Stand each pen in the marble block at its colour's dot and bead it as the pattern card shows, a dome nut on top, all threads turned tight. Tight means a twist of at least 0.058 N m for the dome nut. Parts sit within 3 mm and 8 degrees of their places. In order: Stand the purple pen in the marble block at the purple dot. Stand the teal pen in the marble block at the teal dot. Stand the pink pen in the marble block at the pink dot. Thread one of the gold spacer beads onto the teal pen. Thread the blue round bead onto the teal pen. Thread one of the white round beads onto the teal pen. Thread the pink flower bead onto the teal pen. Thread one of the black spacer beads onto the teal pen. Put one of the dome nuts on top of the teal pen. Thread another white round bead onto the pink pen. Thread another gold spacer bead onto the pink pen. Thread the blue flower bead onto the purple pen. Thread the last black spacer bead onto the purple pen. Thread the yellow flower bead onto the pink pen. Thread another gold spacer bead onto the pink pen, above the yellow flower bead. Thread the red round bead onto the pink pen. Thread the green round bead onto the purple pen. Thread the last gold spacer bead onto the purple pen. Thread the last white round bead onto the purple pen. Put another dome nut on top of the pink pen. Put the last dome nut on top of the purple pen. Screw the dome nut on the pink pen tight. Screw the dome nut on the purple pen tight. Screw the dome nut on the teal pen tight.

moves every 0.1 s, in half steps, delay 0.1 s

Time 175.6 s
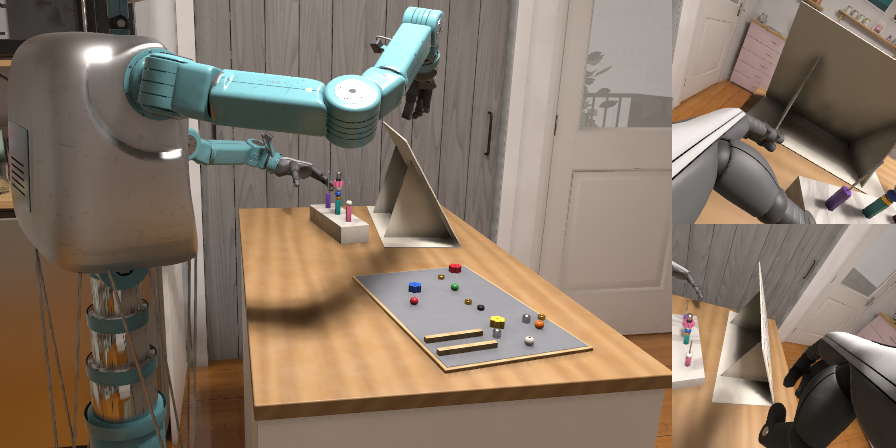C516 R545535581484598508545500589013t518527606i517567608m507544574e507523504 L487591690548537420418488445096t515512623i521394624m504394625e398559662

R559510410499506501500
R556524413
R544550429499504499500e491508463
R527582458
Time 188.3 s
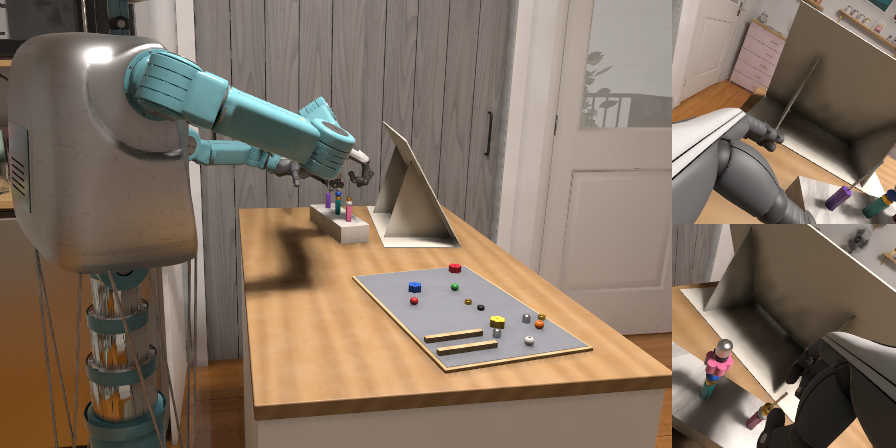C516 R511579633494599516594500534020t517523607i517572608m506544574e498542544 L487591690548537420418488445096t515512623i521394624m504394625e397559662

R502428493e511466504
R509442471499504501500
R520468435499512501500
R528492405500518500500
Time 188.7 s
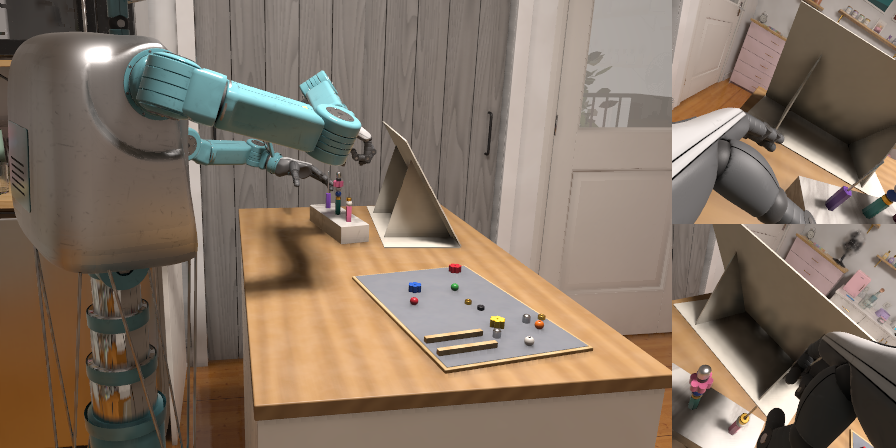C516 R514567627494599516595501531020t517523607i517572608m506544574e501537540 L487591690548537420418488445096t515512623i521394624m504394625e398559662

R531508396500518500500
R529520397500516500500e514510407
R529532400499516501500
R529540403499516501500
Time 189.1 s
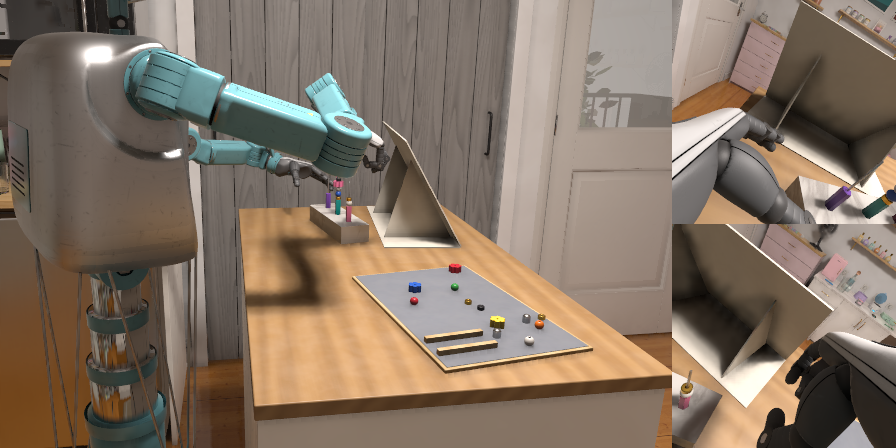C516 R520571605497599517598500518020t517523606i517572608m506544574e504540521 L487591690548537420418488445096t515512623i521394624m504394625e398559662

R527544404500514500500
R527548404500514500500
R527548404499514501500
R528546405499514501500e484492415
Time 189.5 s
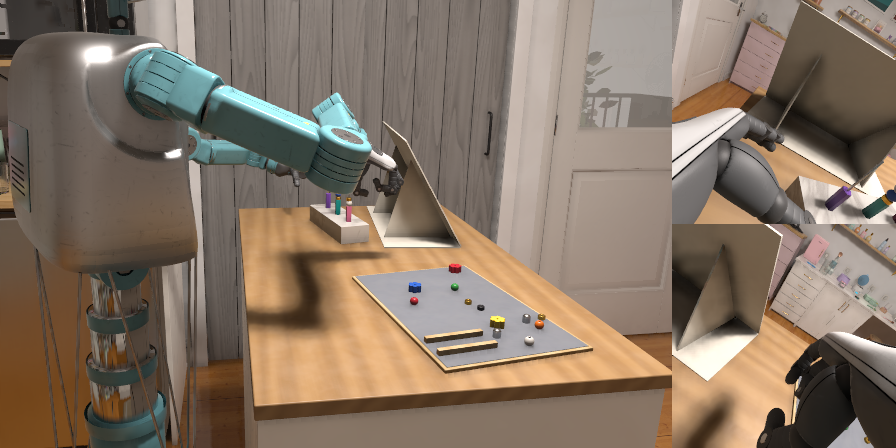C516 R526580584498599517600501508020t517523607i517572608m506544574e502543501 L487591690548537420418488445096t515512623i521394624m504394625e398559662

R528546405500514500500
R528548405500514500500
R526546405500514500500
R526546405500514500500
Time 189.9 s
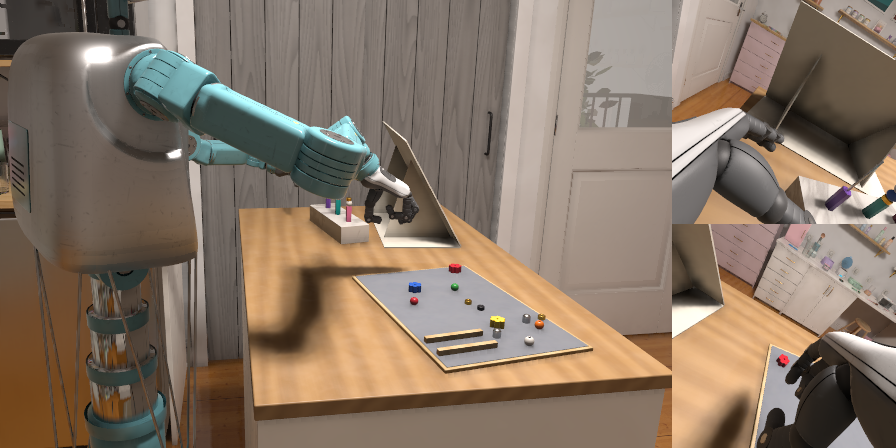C516 R533590564500599517600501497020t517523606i517572608m506544574e497540483 L487591690548537420418488445096t515512623i521394624m504394625e398559662

R528546405500514500500
R528548405500514500500
R527548407500514500500
R524544415499512501500
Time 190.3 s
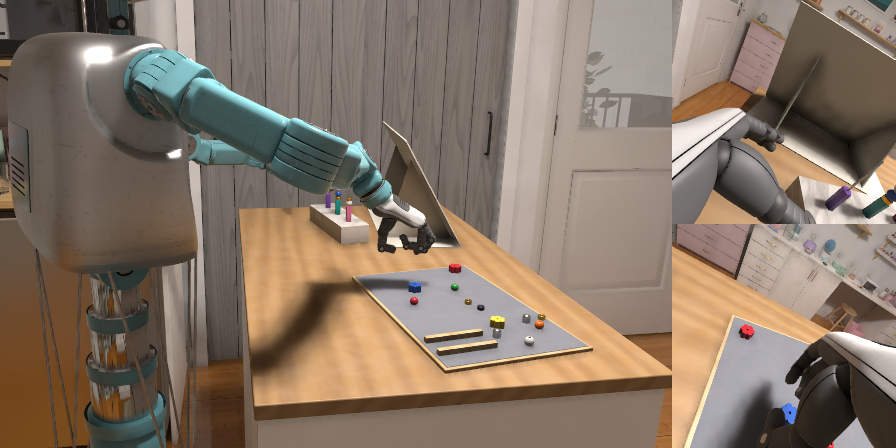C516 R539601544501598517599501487020t517523606i517572608m506544574e491535471 L487591690548537420418488445096t515512623i521394624m504394625e398559662

R518534433499510501500
R511524458499508499500
hold
R500502497500500500500
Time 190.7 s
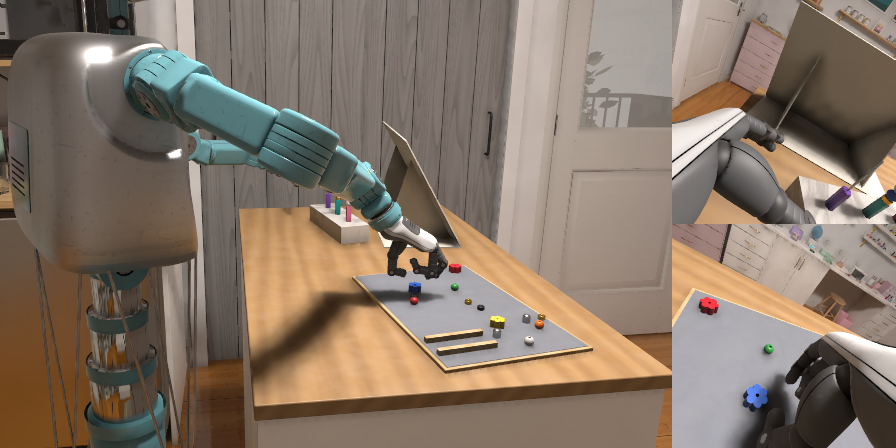C516 R541606534503599517598501482020t517523606i517572608m506544574e489533467 L487591690548537420418488445096t515512623i521394624m504394625e398559662

hold
hold
R505512517500498500500
R507524532
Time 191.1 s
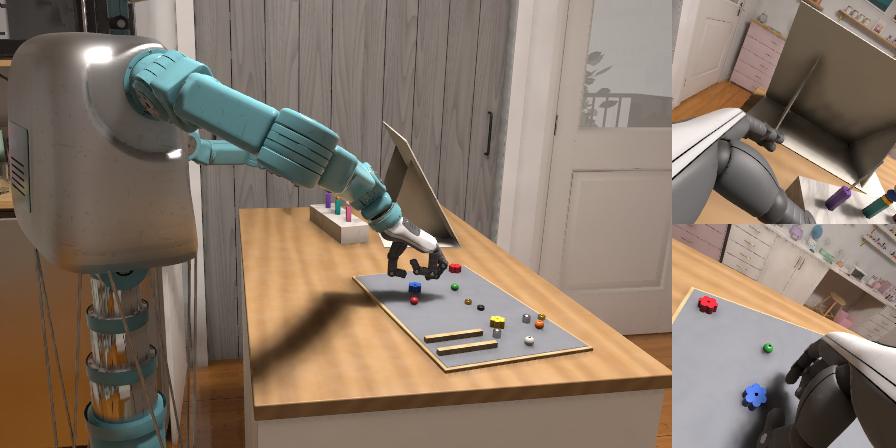C516 R542607535502599517598501483020t517523606i517572608m506544574e489534468 L487591690548537420418488445096t515512623i521394624m504394625e398559662

R504530529501498499500e511524525
R502528514500498497500
R501524504
R499522501
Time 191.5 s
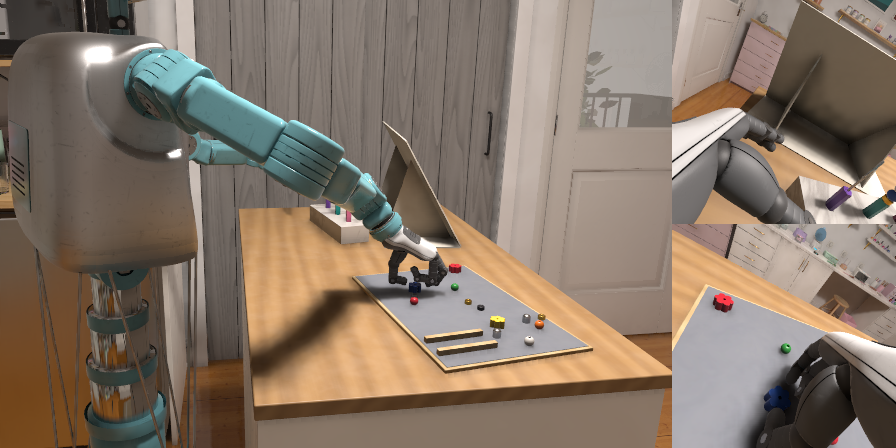C516 R542613539503599517599500484020t517523606i517572608m506544574e490538472 L487591690548537420418488445096t515512623i521394624m504394625e398559662

R500512500
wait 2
Rt500503500i500497500
Rt501505500i501495500
Ri501495500
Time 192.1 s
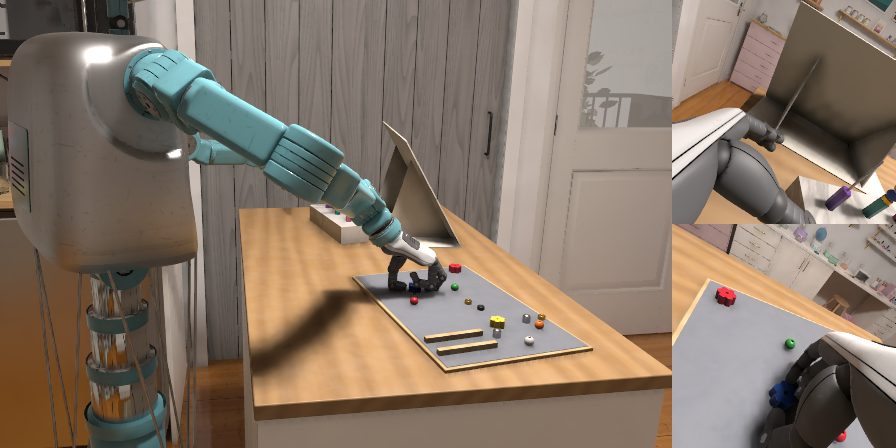C516 R542614539503599517599500484018t517524607i517570608m506544574e490539472 L487591690548537420418488445096t515512623i521394624m504394625e398559662

Ri501495500
Ri500495500
Rt500497500i500499500
Rt499499499i500498499m500500499
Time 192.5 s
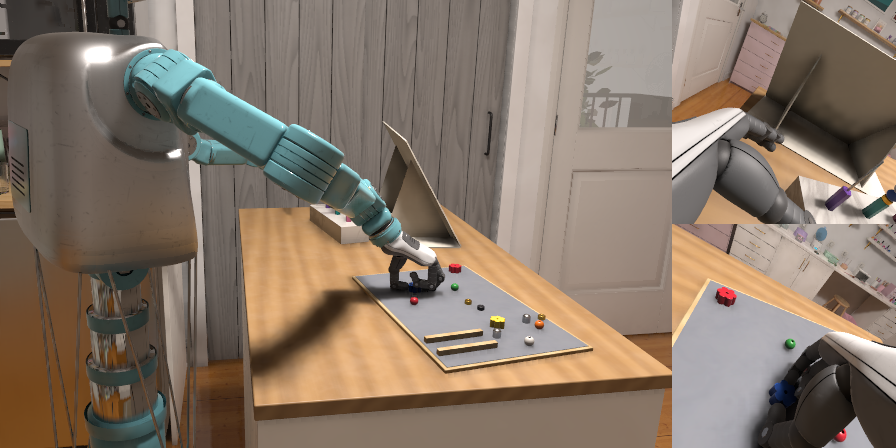C516 R542614539503599517599500484013t518527607i517565608m506543574e490539472 L487591690548537420418488445096t515512623i521394624m504394625e398559662

Rt499502498m500500497
Rt500502499i501498499
Rt501503500i501496499m500500497
Rm500500497
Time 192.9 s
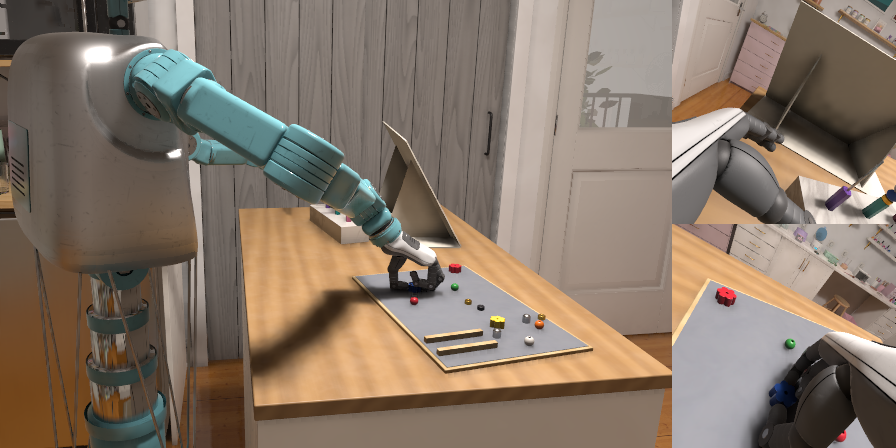C516 R542614539503599517599500484012t517527606i518565608m506544571e490539472 L487591690548537420418488445096t515512623i521394624m504394625e398559662

Rt500503500m500500497
Ri500496499m500500497
Ri500497499m500500497
R500492500t500501499
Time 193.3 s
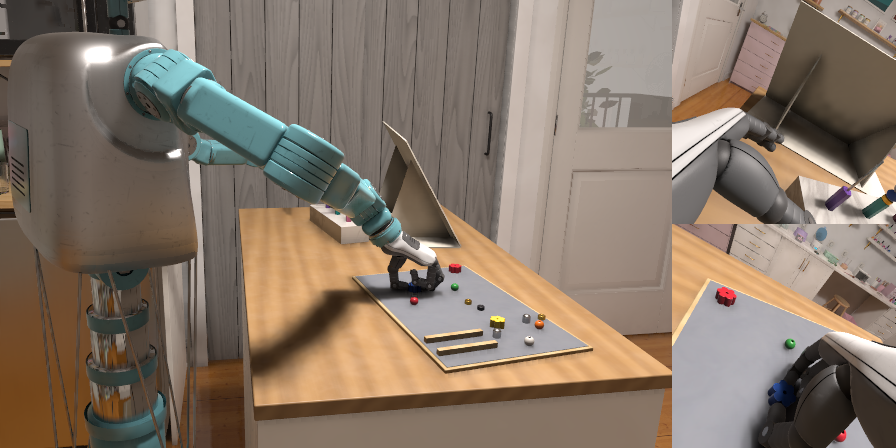C516 R542614539503599517599500484011t518527607i518564608m506544568e490539472 L487591690548537420418488445096t515512623i521394624m504394625e398559662

R499480501m500501500
R498462510500498500500t500501499m500500501
R493448522500496500500
R486440550500490500500
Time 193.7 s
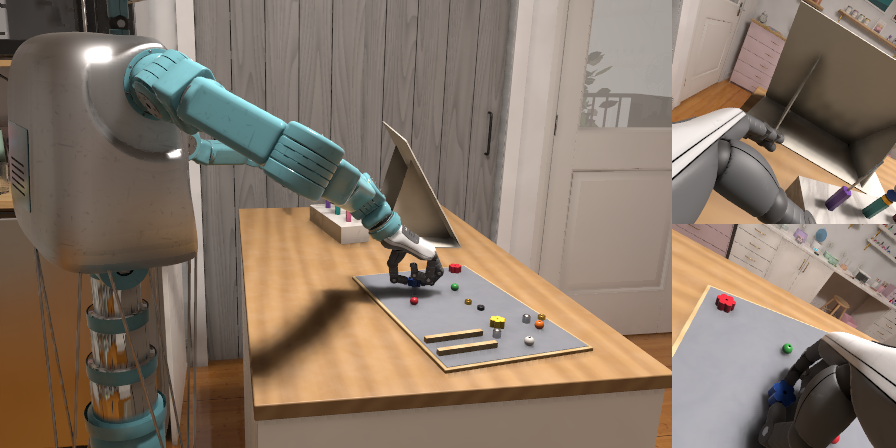C516 R542608541503598517599500485012t518527607i518564608m506544567e491537472 L487591690548537420418488445096t515512623i521394624m504394625e398559662

R477440574500486500500
R473440588500482500500
R473442590500482500500
R472450592500482503500e529512557
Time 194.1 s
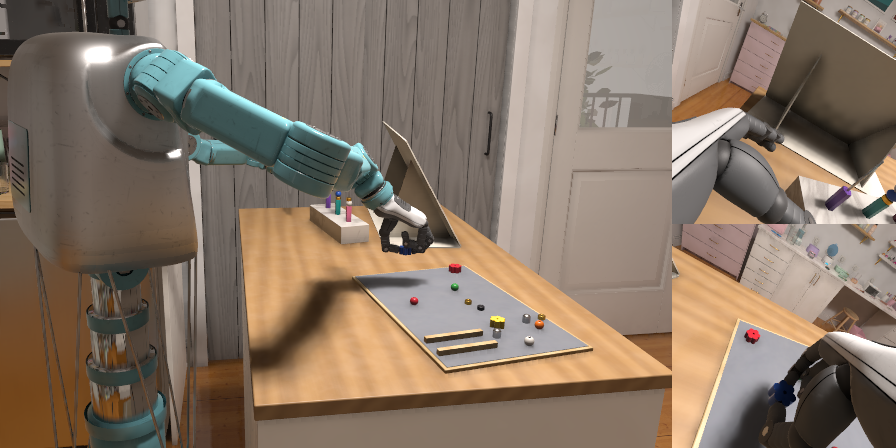C516 R537595556501598517600499496011t518527607i518564608m506544567e495539479 L487591690548537420418488445096t515512623i521394624m504394625e398559662

R470458596500482503500
R468466600500480500500
R467474601500480500500
R468478603500480500500
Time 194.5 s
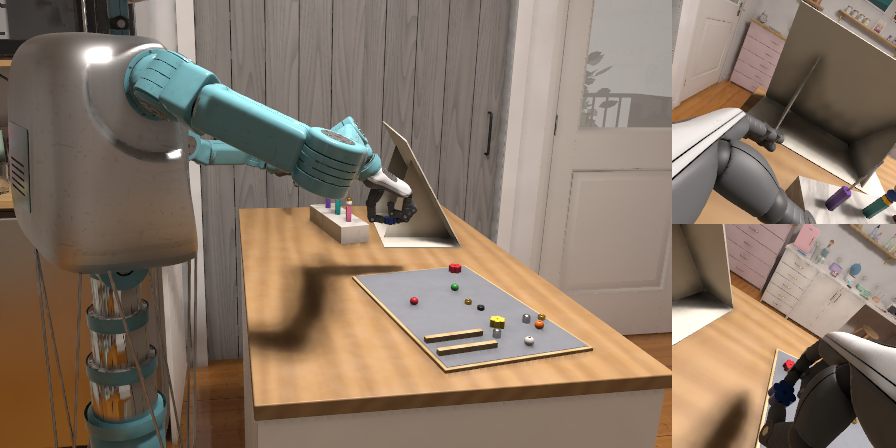C516 R530587577498599517600500510011t518527607i518564608m506544567e500543495 L487591690548537420418488445096t515512623i521394624m504394625e398559662

R468478603501480499500e516508585
R468478603501478499500
R467478601500478500500
R467480601500480500500
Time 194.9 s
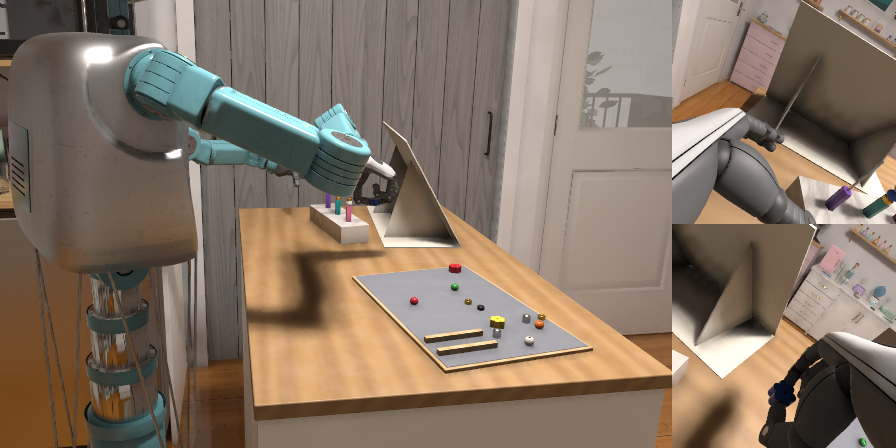C516 R523582599496599517597500525011t518527607i518564608m506544567e503544514 L487591690548537420418488445096t515512623i521394624m504394625e398559662

R468478603500480500500
R468478603503480500500e495486588
R468478603503480500500
R467478601501480499500
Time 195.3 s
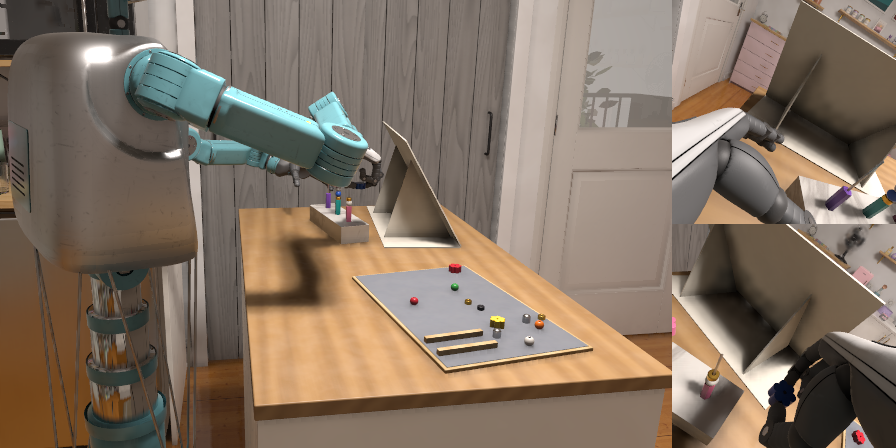C516 R515578621493599516592500539011t518527607i518564608m506544567e501542533 L487591690548537420418488445096t515512623i521394624m504394625e398558662

R467478601500480500500
R468482603500480500500t500502499
R468488603501480499500i501496499
R468500603503480500500i501495498m500500499
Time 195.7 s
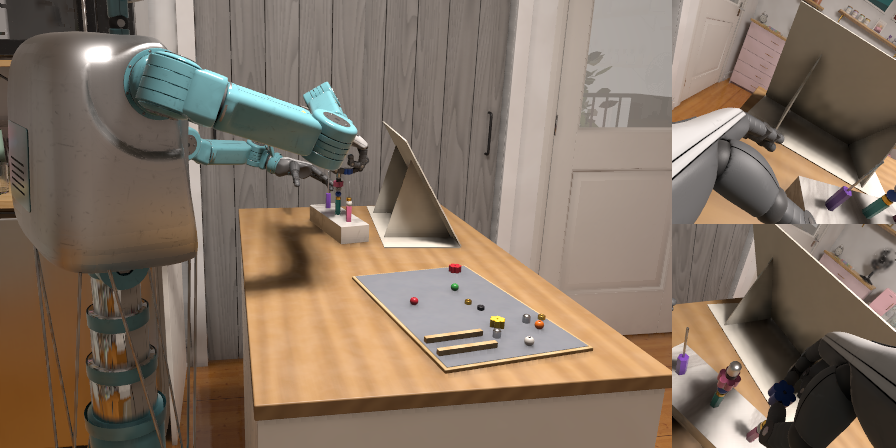C516 R508574643490599514585501552011t518528607i518564608m506544567e495538553 L487591690548537420418488445096t515512623i521394624m504394625e398558662

R468512600503482500500m500501498e451480581
R474518582501484499500t499502499e456476568
R481518560501488499500m500501498e464476550
R491510532e480484526
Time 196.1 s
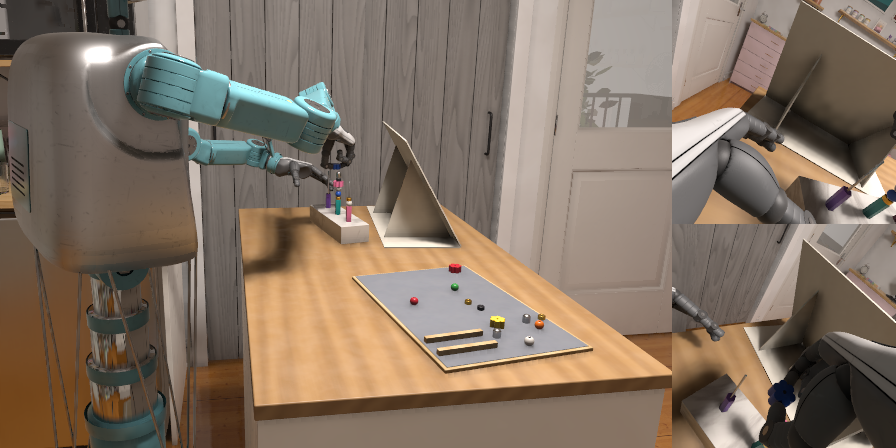C516 R501576662489599513578501563011t518528607i518564608m506545566e485533567 L487591690548537420418488445096t515512623i521394624m504394625e398559662

hold
Ri501496498
Rt500501499i500497499m500499501
Rm500499502
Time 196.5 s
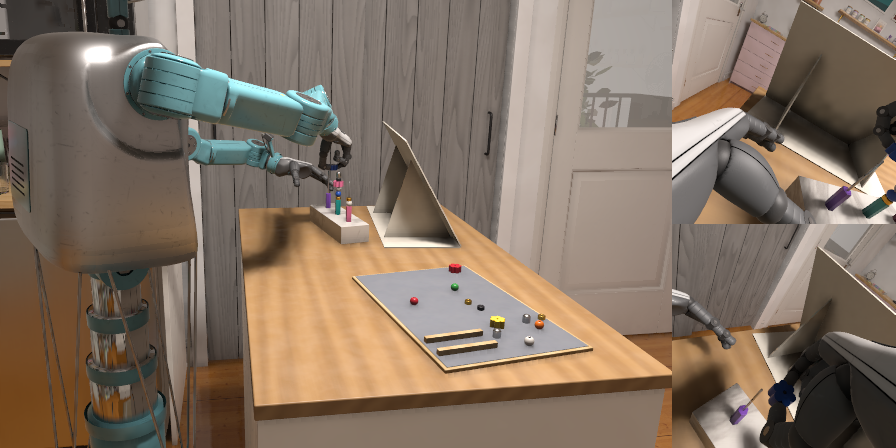C516 R501577664489598513577500564012t517528607i518564608m506545565e484532568 L487591690548537420418488445096t515512623i521394624m504394625e398559662

hold
R497500505m500500502
R492502512500498500500
R486502518e486488518
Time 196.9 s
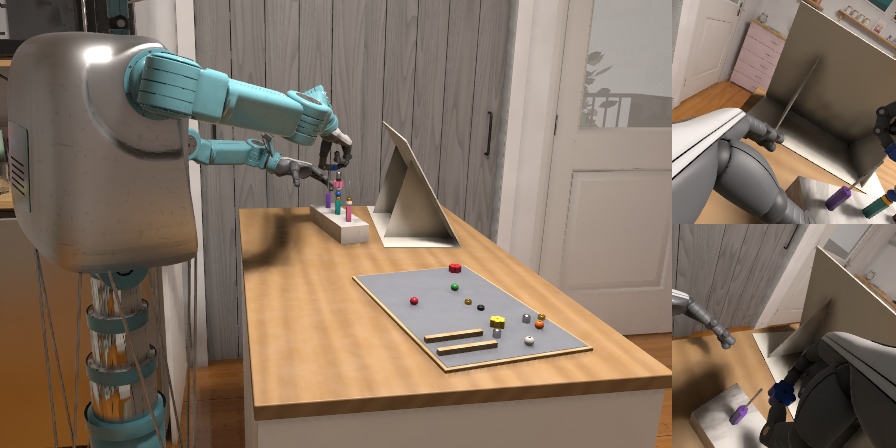C516 R500577665489598513577500564011t517528607i517564608m506544567e483532569 L487591690548537420418488445096t515512623i521394624m504394625e398559662

R485502519e486484520
R491502514e489486515
R495502507e495492507
R500504503e500494503
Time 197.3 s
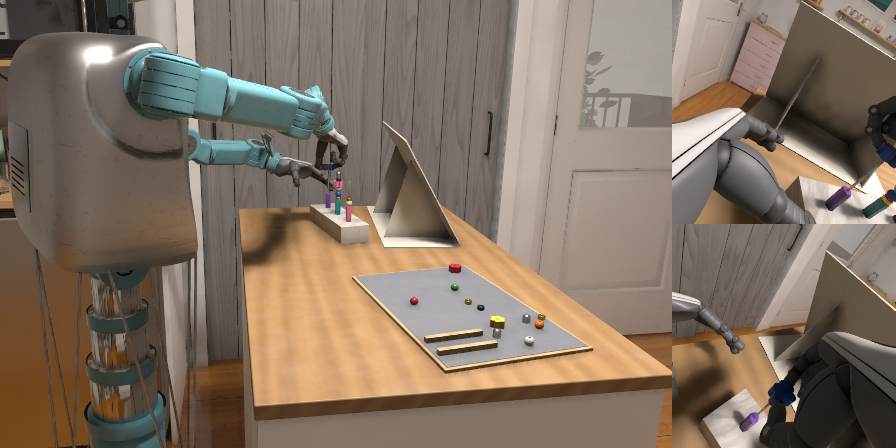C516 R498578668489598513576500565011t517528607i517564608m506544567e481529572 L487591690548537420418488445096t515512623i521394624m504394625e398559662

R500506500e501496501
R501508499e503496500
R501506499e503494500
R501506499
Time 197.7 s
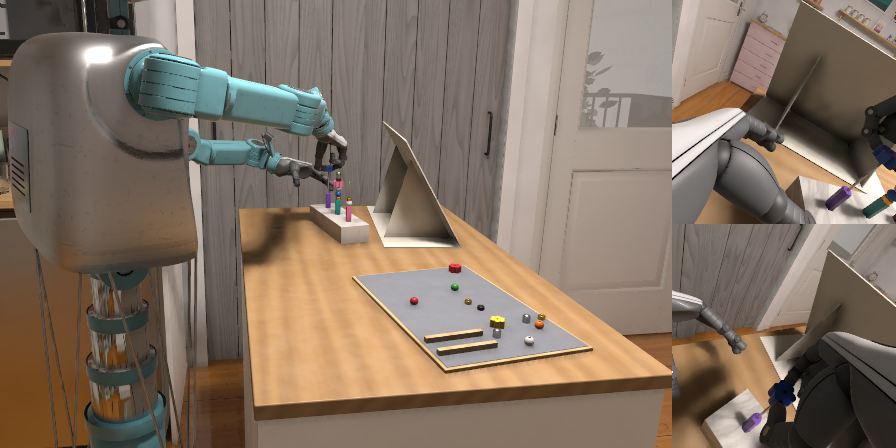C516 R498579668489598513576500565011t517528607i517564608m506544567e481528572 L487591690548537420418488445096t515512623i521394624m504394625e398559662

hold
hold
hold
R500520500
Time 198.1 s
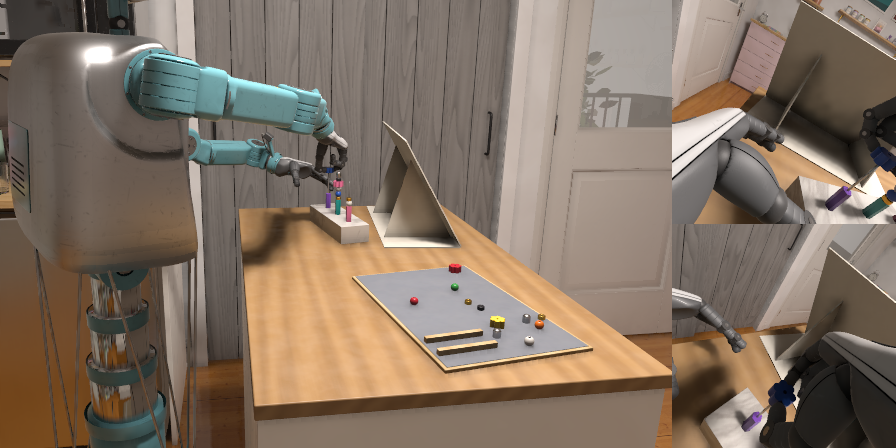C516 R498579668489598513576500565011t517528607i517564608m506544567e481528572 L487591690548537420418488445096t515512623i521394624m504394625e398559662

R500538500
R499548501
R499548501
R497546500
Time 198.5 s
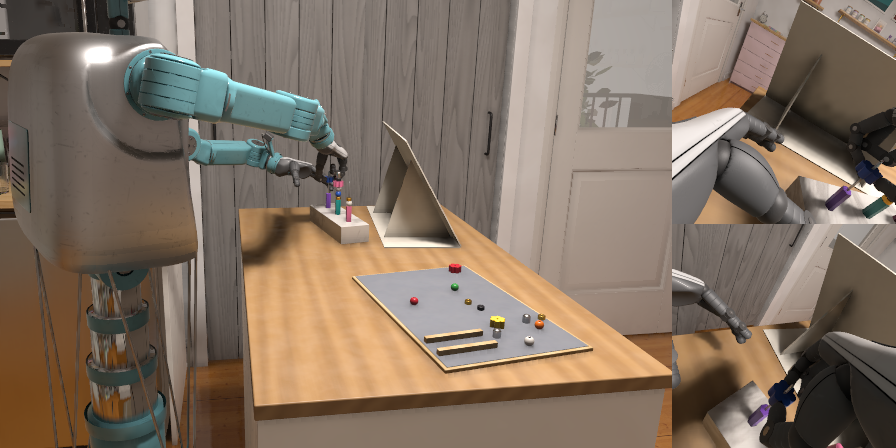C516 R498589668488598513576500565011t517528607i517564608m506544567e478533573 L487591690548537420418488445096t515512623i521394624m504394625e398559662

R499540499
R501524499
hold
hold
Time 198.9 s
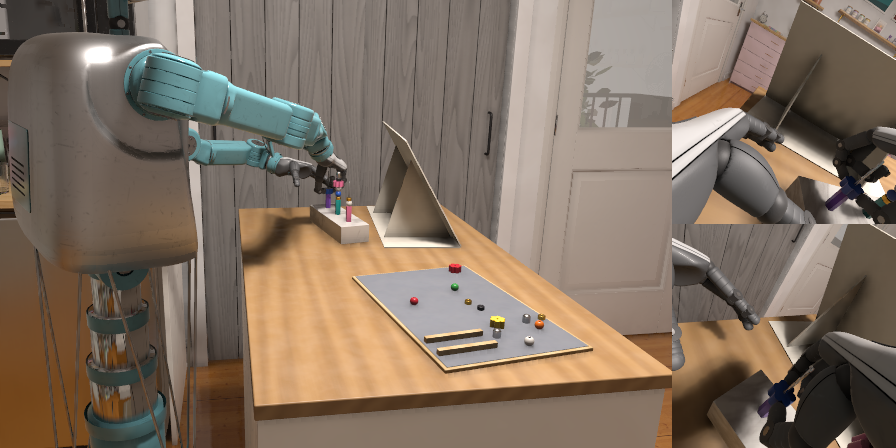C516 R498594668488598513576500565011t517528607i517564608m506544567e477536573 L487591690548537420418488445096t515512623i521394624m504394625e398559662

hold
Ri500498499
Rt499500500i500499500
Rt500499500i500501500
Rt500498500i500502500
Rt500497500i500502499
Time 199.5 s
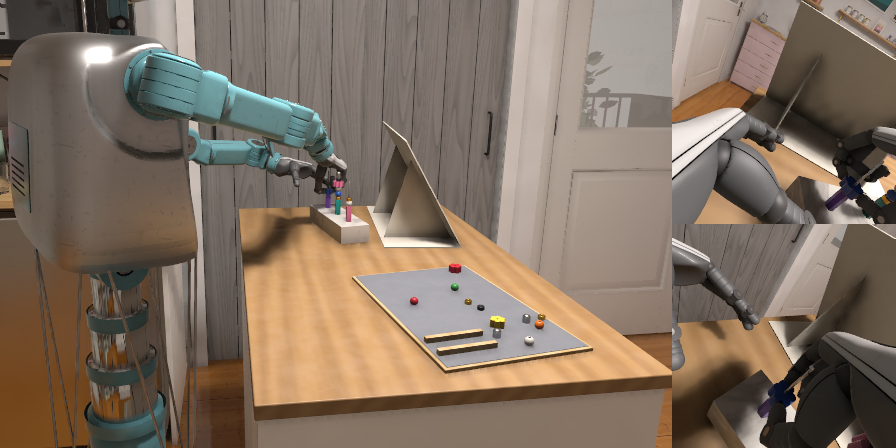C516 R498594668489598513576500565013t517527607i517566609m506544567e477536573 L487591690548537420418488445096t515512623i521394624m504394625e398559662

Rt500496501i500503500
Rt499496500i499505500m500500503
Rt500498500m500499505
Ri500502499m500500505
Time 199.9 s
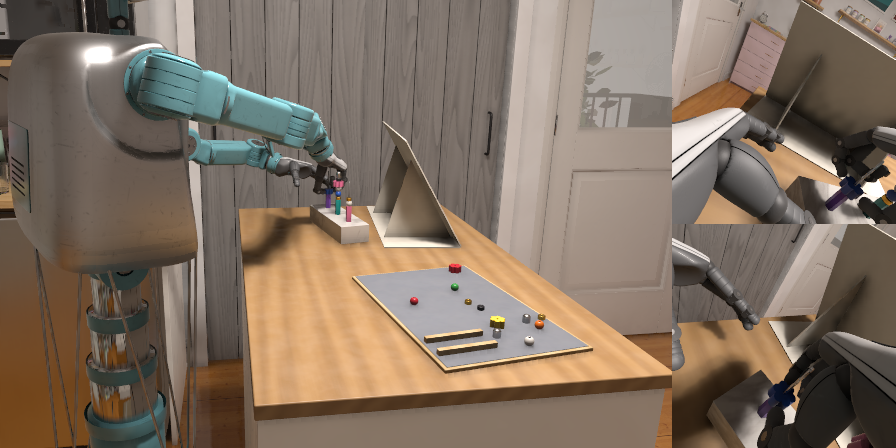C516 R498594668489598513576500565019t517523607i517570608m506544569e477536573 L487591690548537420418488445096t515512623i521394624m504394625e398559662

Rm500500504
R500486500
R500460500
R500438500t500500499
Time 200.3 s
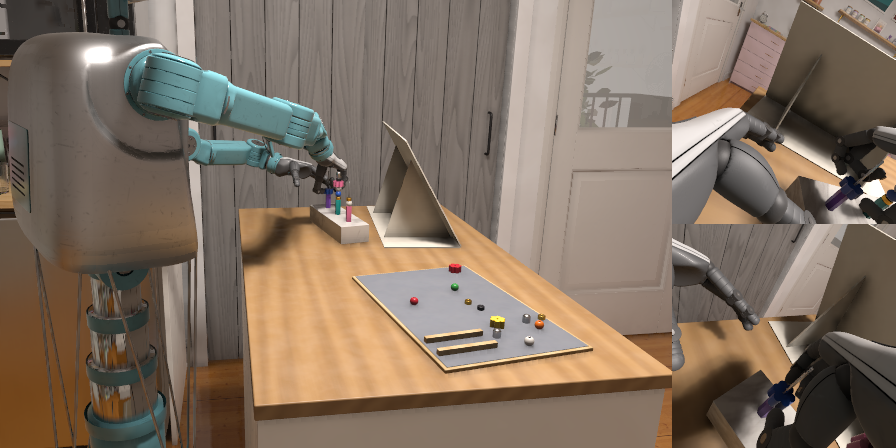C516 R498592668489598513576500565020t517523607i517571607m506544574e478534573 L487591690548537420418488445096t515512623i521394624m504394625e398559662

R500428500e519460497
R499426501
R500428500
R502424496500502500500e516450500
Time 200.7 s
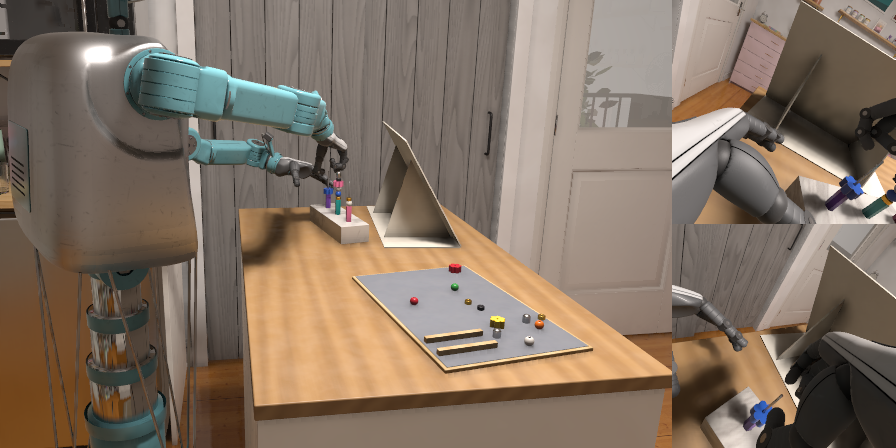C516 R498577668489598513576500565020t517523606i517571607m506544574e482526572 L487591690548537420418488445096t515512623i521394624m504394625e398559662

R503414492500506500500e517438493
R508406482500514500500
R512400474499520501500
R513398470499522501500
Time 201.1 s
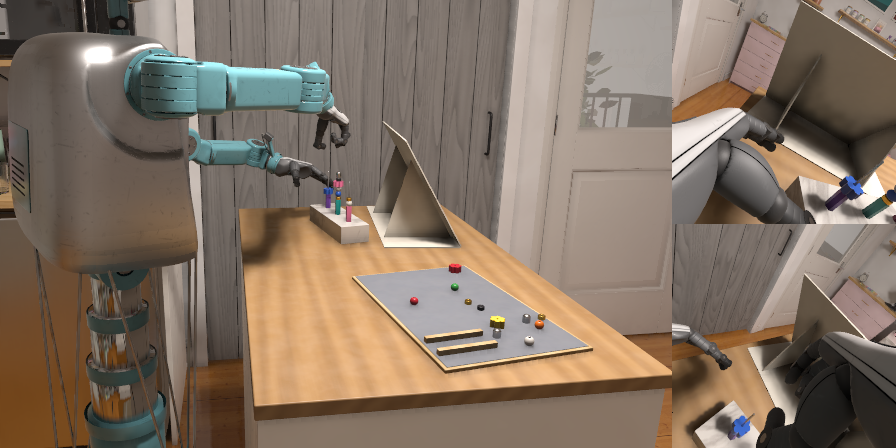C516 R499558666490598514581500559020t517523606i517571607m506544574e485514570 L487591690548537420418488445096t515512623i521394624m504394625e398559662

R515398465500524500500
R520412450500524500500
R531434430497522500500
R539462412499518501500
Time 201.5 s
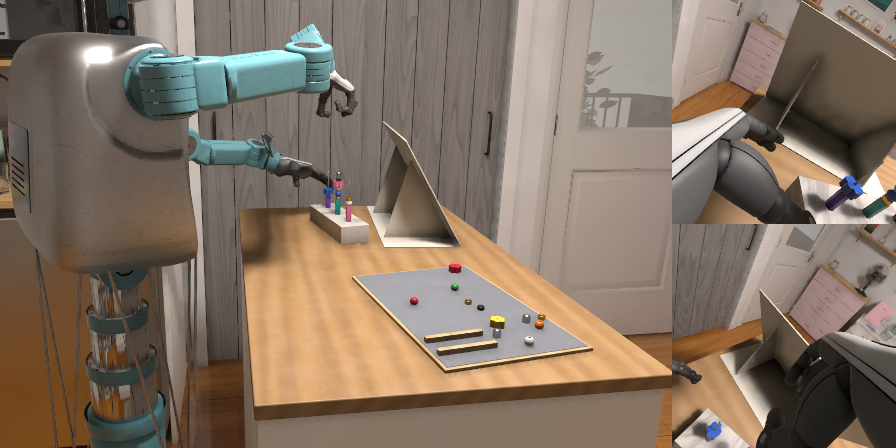C516 R503538656492598516590500544020t517523606i517571607m506544574e490505564 L487591690548537420418488445096t515512623i521394624m504394625e398559662

R543486403499516501500
R544498399499516501500
R546502398499514501500
R546504398499514501500e540508409
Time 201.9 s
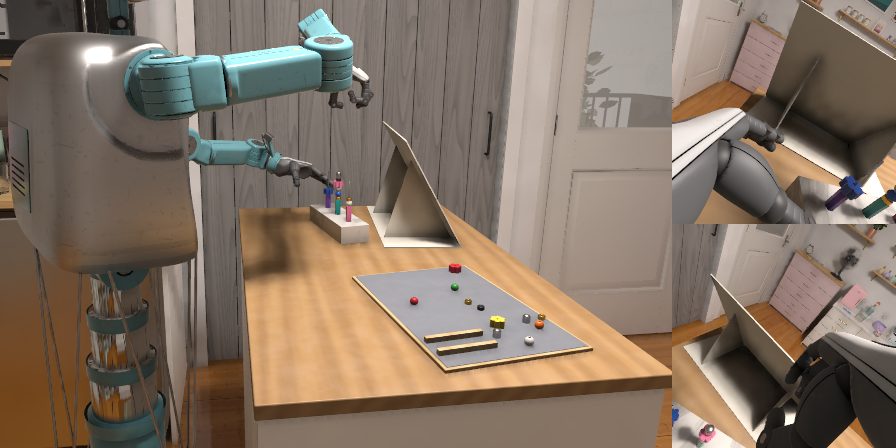C516 R513534636494598517595500532020t517523606i517571607m506544574e501506546 L487591690548537420418488445096t515512623i521394624m504394625e398559662

R546504398499514501500e531502411 Le501500499
R546502398497514500500
R543500398497514500500
R543502398499516501500
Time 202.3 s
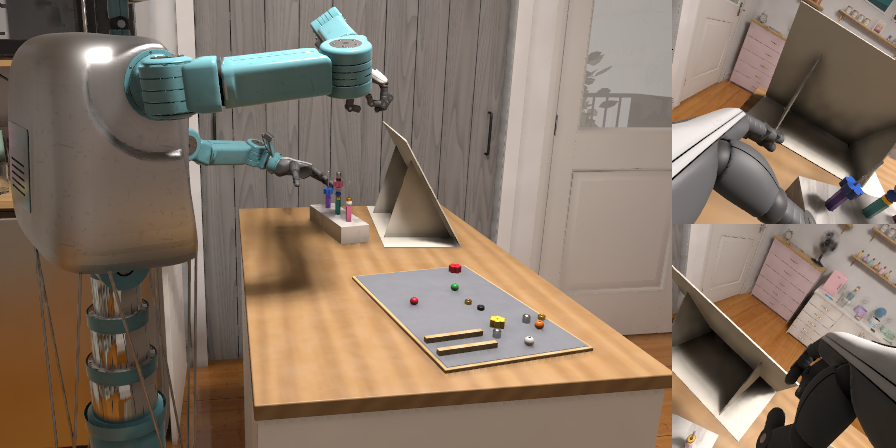C516 R523535614496599517597500523020t517523606i517571607m506544574e507507527 L487591690548537420418488445096t515512623i521394624m504394625e398559662

R544502399499516501500
R544502399499514501500e501504411
R544500399500514500500e496500410
R544498399500514500500
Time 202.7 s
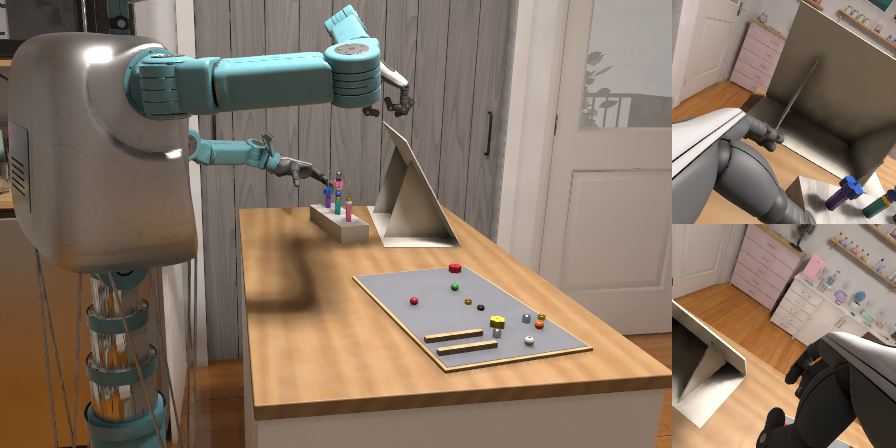C516 R532535593498598517599500512020t517523606i517571607m506544574e508508508 L487591690548537420418488445096t515512623i521394624m504394625e398558662

R544500399499514501500
R544500399499514501500
R544500399499516499500
R544500399499516499500
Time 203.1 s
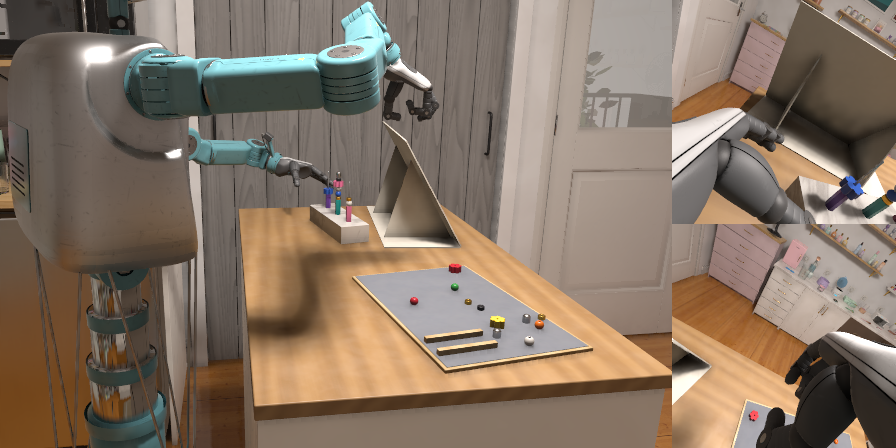C516 R542535571500598517600500501020t517523606i517571607m506544574e505510491 L487591690548537420418488445096t515512623i521394624m504394625e398559662

R544500399500514500500
R544500399500514500500
R544500399499516501500
R544500399499516501500
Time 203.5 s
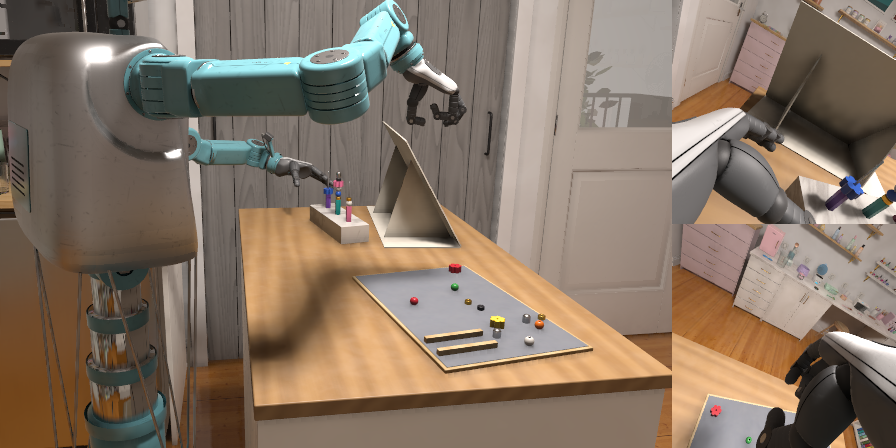C516 R552535550502598517600500490020t517523606i517571607m506544574e499512478 L487591690548537420418488445096t515512623i521394624m504394625e398559662

R544500399500514500500
R544510402499514499500
R541528408499514499500
R531556427500514500500
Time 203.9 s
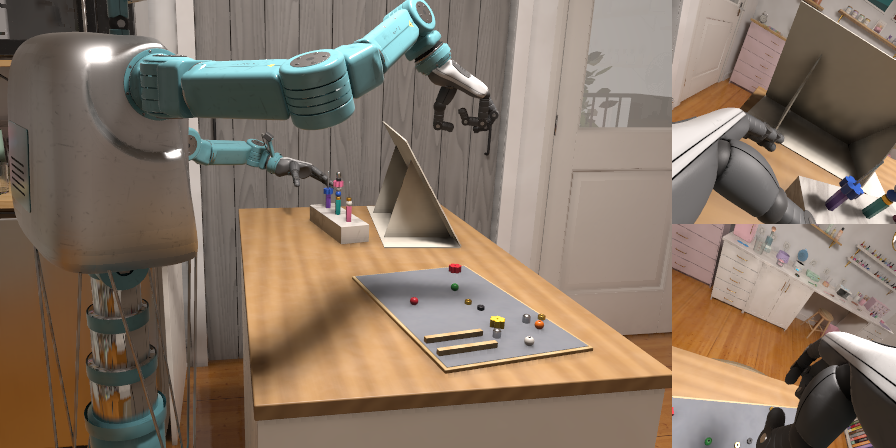C516 R562536529503599517598500479020t517523606i517571607m506544574e493513469 L487591690548537420418488445096t515512623i521394624m504394625e398559662

R521584455500510500500
R512602474500506500500
R507608483499504499500
R507608486500504497500
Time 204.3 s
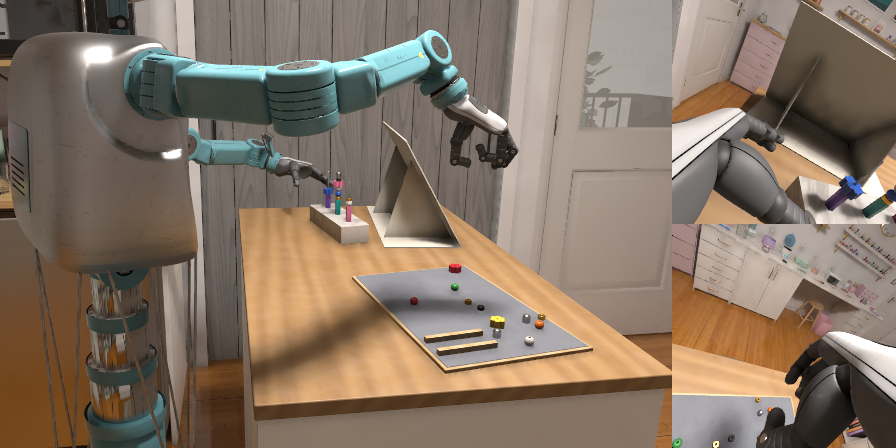C516 R566555519504599516596501473020t517523606i517571607m506544574e489516465 L487591690548537420418488445096t515512623i521394624m504394625e398559662

R507610486501506499500
R505610485
R507610486500504500500e507514507
R507608486500506500500e513512515
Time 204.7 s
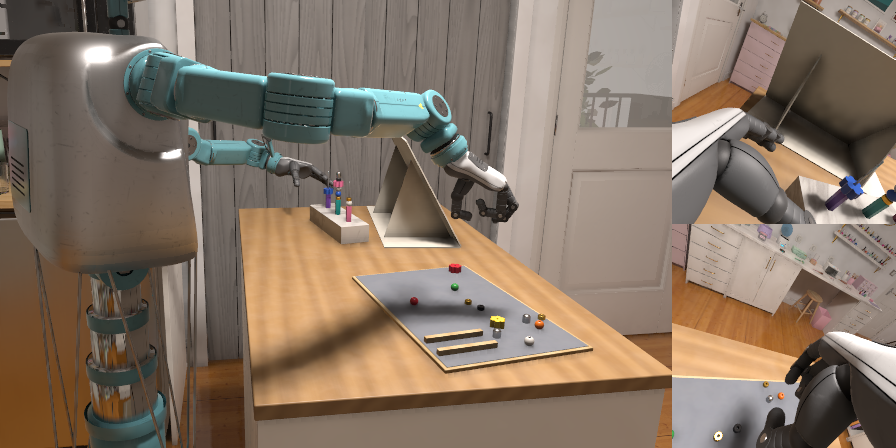C516 R567578516505599516595500470020t517523606i517571607m506544574e489519465 L487591690548537420418488445096t515512623i521394624m504394625e398559662

R507606486e514520519
R504600486499504499500
R504588489500504500500
R503560492
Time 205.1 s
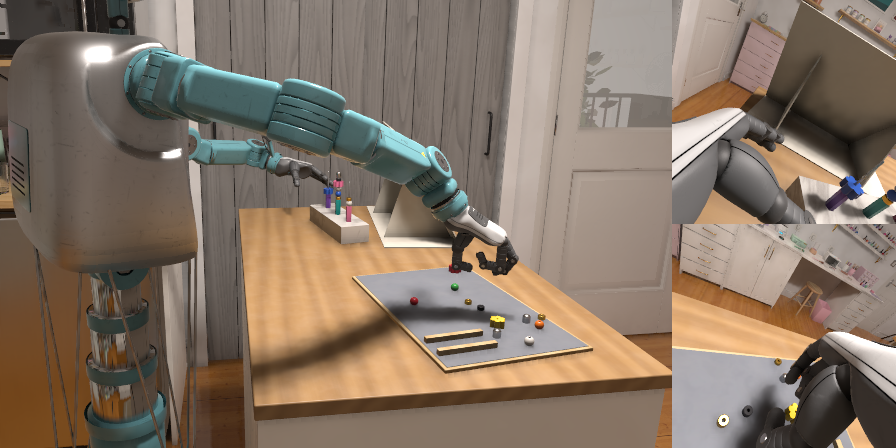C516 R568600513505599516594500467020t517523606i517571607m506544574e492524470 L487591690548537420418488445096t515512623i521394624m504394625e398558662

R502526496
hold
hold
R500500500
